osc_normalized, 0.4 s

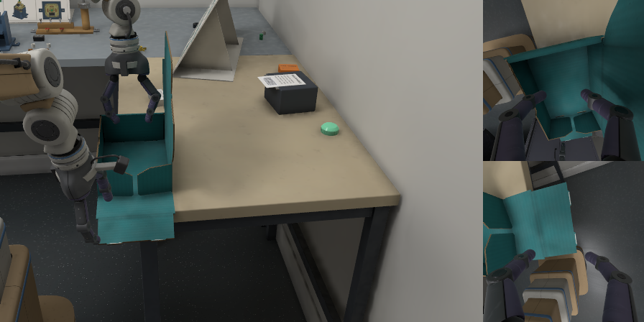R 398 -238 48, 21 19 -96, -21 -95 -23, 81, tips 0 -54 147, 0 44 147. L 460 53 100, 4 -13 -99, 98 -17 6, 55, tips 0 36 146, 0 -36 146. Base. Camera 479 -1021 636, 18 84 -52, 98 -18 5

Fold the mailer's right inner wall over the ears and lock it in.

[-0.089, -0.031, -0.036, -0.491, -0.242, 0.555, 0.13, 0.000, 0.069, 0.000, 0.000, -0.046, 0.000, 0.033, -0.036, -0.356, -0.047, 0.117, 0.173, 0.12, 0.000, 0.000, 0.000, 0.000, 0.000, 0.000, 0.000, 0.000, 0.000]
